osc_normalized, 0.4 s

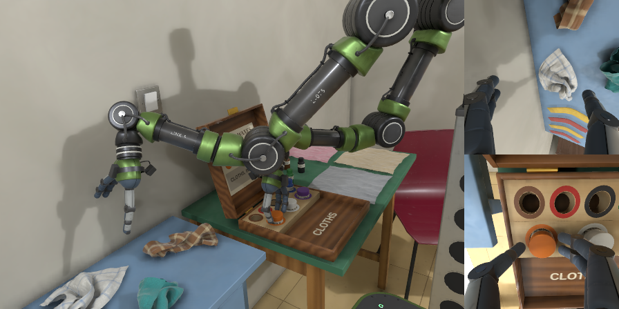R 336 284 838, 0 -2 -100, 21 -98 2, 51, tips 0 -35 145, 12 34 147, -12 34 147. L 532 686 973, 33 34 -88, -94 6 -33, 126, tips 0 75 145, 12 -74 147, -12 -74 147. Base. Camera -220 948 1357, 69 -63 -34, -70 -71 -10

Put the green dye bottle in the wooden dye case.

[-0.001, 0.005, 0.085, 0.000, 0.000, 0.000, 0.18, 0.000, 0.000, 0.000, 0.000, 0.000, 0.000, 0.000, 0.000, 0.000, 0.000, 0.000, 0.000, 0.000, 0.000, 0.000, -1.00, 0.000, 0.000, 0.000, 0.000, 0.000, 0.000, 0.000, 0.000, 0.000, 0.000, 0.000, 0.000]
